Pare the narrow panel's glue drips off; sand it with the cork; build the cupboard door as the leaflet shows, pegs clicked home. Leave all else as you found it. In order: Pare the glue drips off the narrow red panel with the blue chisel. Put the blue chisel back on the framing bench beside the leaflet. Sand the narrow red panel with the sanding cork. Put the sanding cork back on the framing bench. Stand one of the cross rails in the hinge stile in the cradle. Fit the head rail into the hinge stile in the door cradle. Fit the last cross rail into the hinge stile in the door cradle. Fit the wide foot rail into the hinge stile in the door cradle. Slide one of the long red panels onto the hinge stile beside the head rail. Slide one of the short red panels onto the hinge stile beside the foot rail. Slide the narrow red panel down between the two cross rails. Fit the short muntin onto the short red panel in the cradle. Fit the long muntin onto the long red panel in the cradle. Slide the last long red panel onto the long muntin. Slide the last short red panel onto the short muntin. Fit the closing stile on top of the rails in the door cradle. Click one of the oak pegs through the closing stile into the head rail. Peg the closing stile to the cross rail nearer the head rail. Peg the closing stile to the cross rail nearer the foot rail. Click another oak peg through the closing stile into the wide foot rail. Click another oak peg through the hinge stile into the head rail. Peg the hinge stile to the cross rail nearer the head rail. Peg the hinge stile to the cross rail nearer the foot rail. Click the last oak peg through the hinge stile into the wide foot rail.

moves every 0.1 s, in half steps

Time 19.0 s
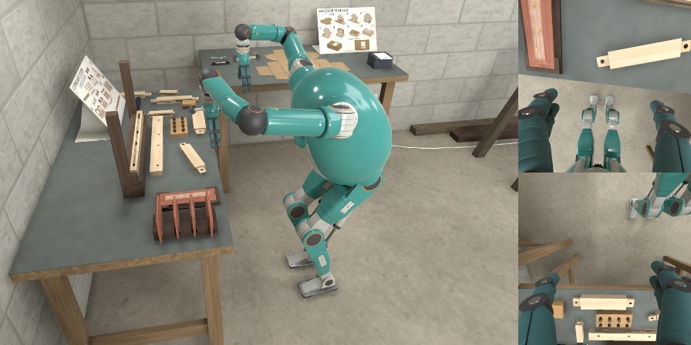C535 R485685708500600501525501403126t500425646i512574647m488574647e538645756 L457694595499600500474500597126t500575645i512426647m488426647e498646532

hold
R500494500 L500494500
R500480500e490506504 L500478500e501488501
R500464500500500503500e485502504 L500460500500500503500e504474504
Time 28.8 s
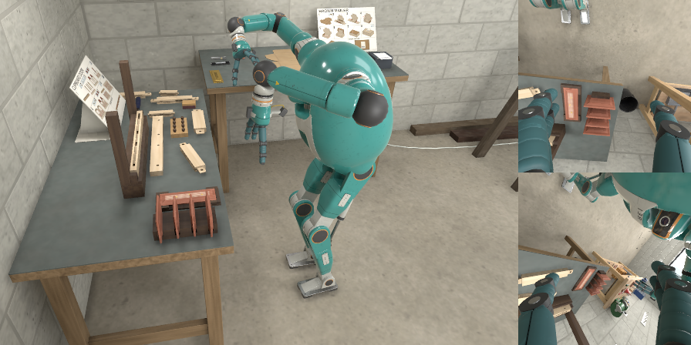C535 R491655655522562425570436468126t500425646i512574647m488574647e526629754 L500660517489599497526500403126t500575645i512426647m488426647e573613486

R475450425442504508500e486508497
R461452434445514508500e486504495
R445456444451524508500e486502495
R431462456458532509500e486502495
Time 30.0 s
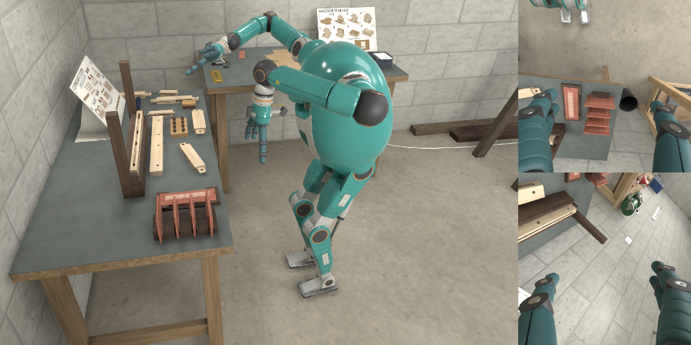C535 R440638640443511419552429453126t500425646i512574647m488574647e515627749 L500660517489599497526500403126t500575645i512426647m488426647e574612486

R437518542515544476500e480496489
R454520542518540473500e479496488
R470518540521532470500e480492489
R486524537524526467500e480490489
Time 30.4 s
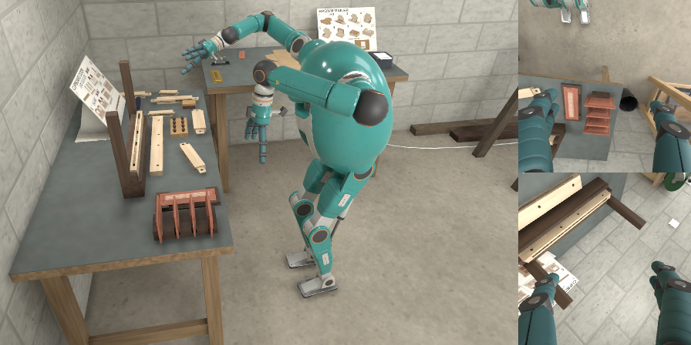C535 R429642648427531439524429434126t500425646i512574647m488574647e511625747 L500660517489599497526500403126t500575645i512426647m488426647e573612486

R501526534528518466500e481488488
R516530529532508464500e481488488
R529532528535500464500e483484486
R539532529539494465500e484482488
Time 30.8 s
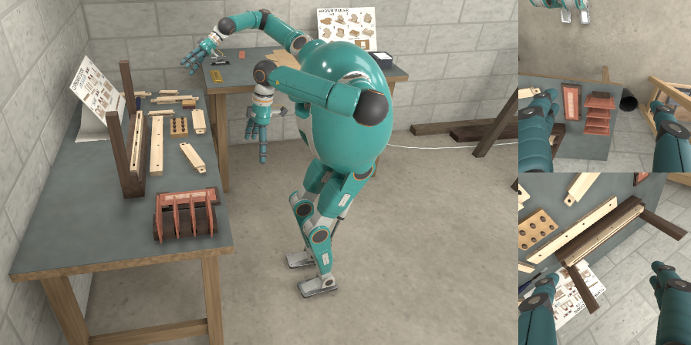C535 R432651656436565459498445416126t500425646i512574647m488574647e508622744 L500660517489599497526500403126t500575645i512426647m488426647e574612486

R542526532539488468500e487480487
R544528532538484470500e490486490 Le500502500
R543520533535480473500e491484492
R543520533532480475500e496484493 Le499506499
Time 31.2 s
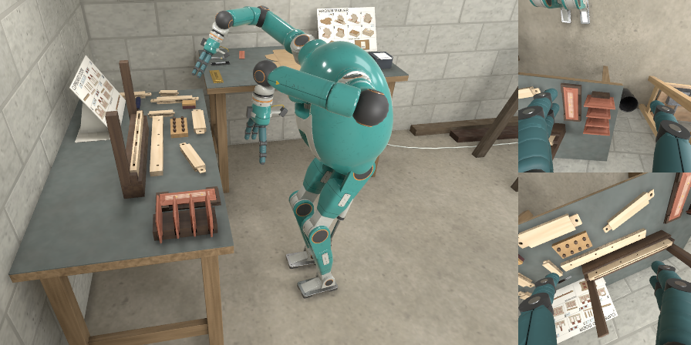C535 R442658664457587475501472404126t500425646i512574647m488574647e506618742 L500660517489599497526500403126t500575645i512426647m488426647e574612486

R540510533529480478500e498484493
R539514532525480477500e499490496
R534504528522480480500e501486496
R532502525518482481500e501484496
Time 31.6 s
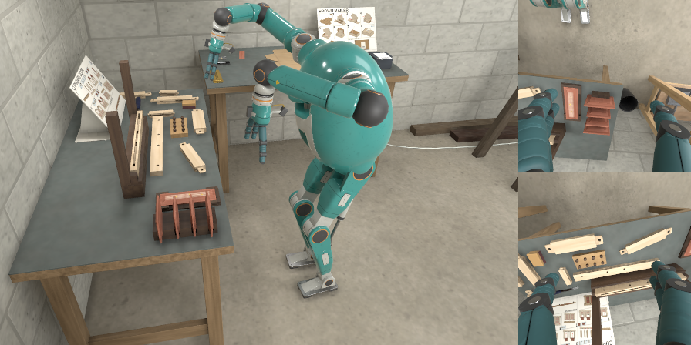C535 R451660671474596487513491401126t500425646i512574647m488574647e506615741 L500660517489599497526500403126t500575645i512426647m488426647e573613486

R529502522515486484500
R524498518513488487500
R520500514510488487500
R514498511507492490500e501492499
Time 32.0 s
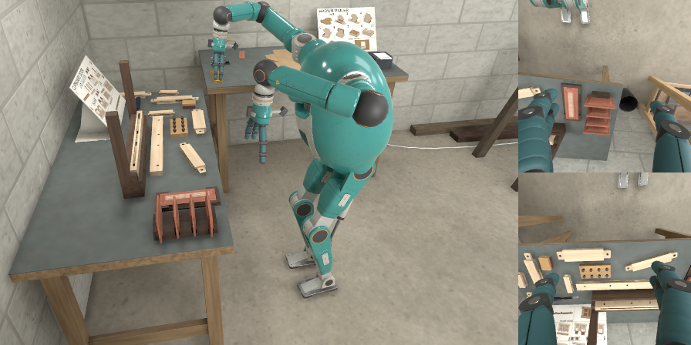C535 R457660675486599495523498403126t500425646i512574647m488574647e506614741 L500660517489599497526500403126t500575645i512426647m488426647e573613486

R509498508506496494500
R504500504503498497500
hold
R500500500
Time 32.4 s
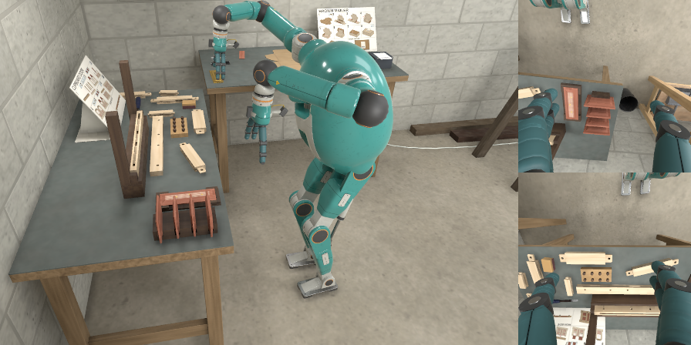C535 R458660677488599497526500403126t500425646i512574647m488574647e506613740 L500660517489599497526500403126t500575645i512426647m488426647e573613486

L500500500
hold
R501502501500502500500t500506500i500494500m500494500 L503504494500500503500
R502504507500508500500t500512500i500488500m500488500 L511512483500498506500
R504504513499516499500t500511500i500489500m500489500 L521522470499498510500
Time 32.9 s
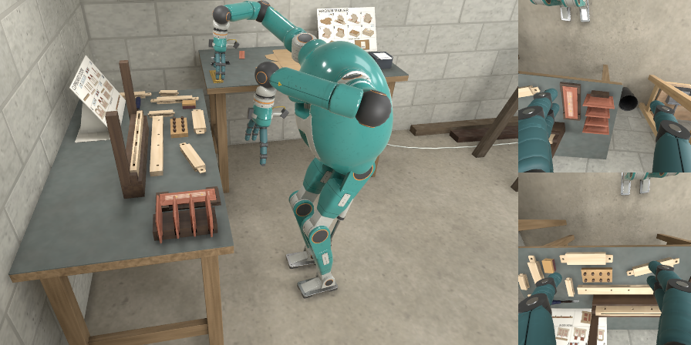C535 R458660677488599497523500403119t500431646i512567647m488567647e506613741 L501661515487599497526501404126t500575645i512426647m488426647e577613485

R506506520499528499500t500509499i500490499m500490499 L530534454497500517500
R509510528499538499500t500507500i500489500m500489500 L534538447496500521500
R510514535497546497500t500506500i500489500m500489500 L530530454497500517500
R509516539496552499500t500506500i500488500m500488500 L521518470497500511500
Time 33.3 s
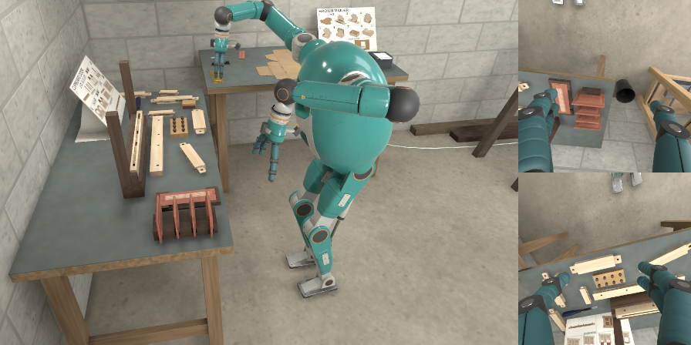C535 R460662683490599498495498400094t500442646i512553647m488553647e511612744 L507668505474596495526502404126t500575645i512426647m488426647e595610487

R509516542496552499500t500507500i500489500m500489500 L507510487
R511516541496552499500t500507500i500489500m500489500
R511516541496554499500t500508500i500488500m500488500 L500500500
R511516541496554499500t500509500i500488500m500488500
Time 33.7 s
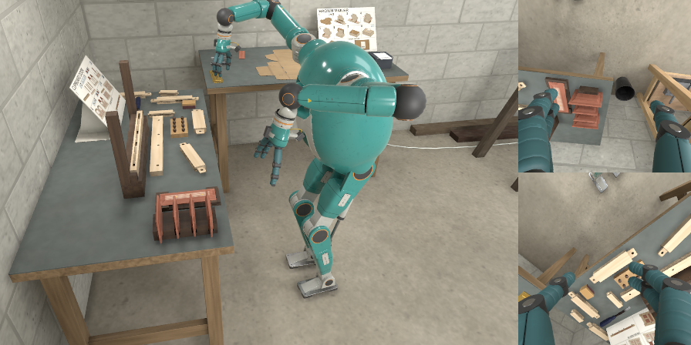C535 R462666692491600499456495411073t500450646i512540647m488540647e519611747 L508670503472596494526502404126t500575645i512426647m488426647e597609488

R513516541496552499500t500509500i500495500m500495500
R512514539496552499500t500509500i500495500m500495500
R511514541496552499500t500510500i500496500m500496500
R511516541496554499500t500501500i500498500m500498500
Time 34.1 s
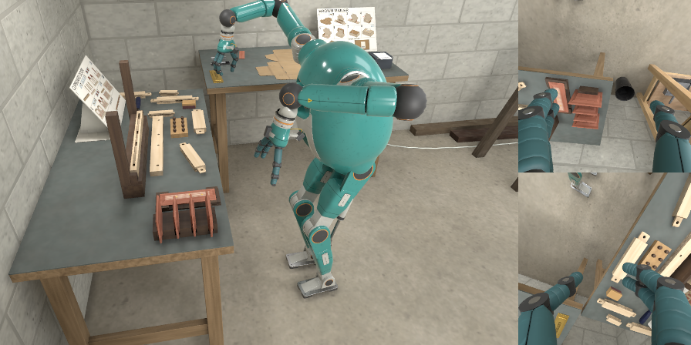C535 R464670701492600499424493436054t500461646i512532647m488532647e527609750 L508670503472596494526502404126t500575645i512426647m488426647e598609488

R511516541497554500500t500509498i500491498m500491498
R512516542497554500500t500505500i500499500m500499500
R513516541496552499500t500505500e533498507
R512516539496552499500e528500505
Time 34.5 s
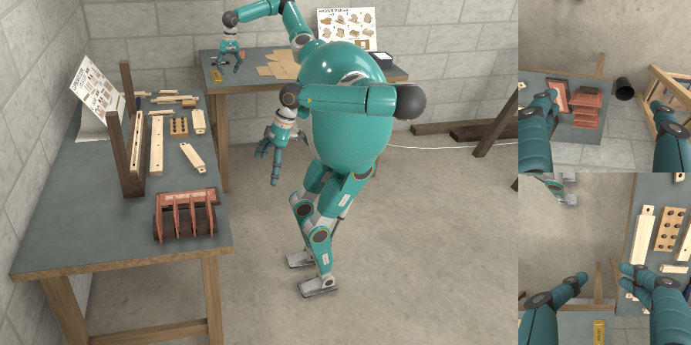C535 R467673711493600499404493472044t500468645i512529647m488529647e534608751 L508670503472596494526502404126t500575645i512426647m488426647e597609488

R511514541497554500500e527496504
R511514541497554500500
R512516542497552500500
R511516541497552497500
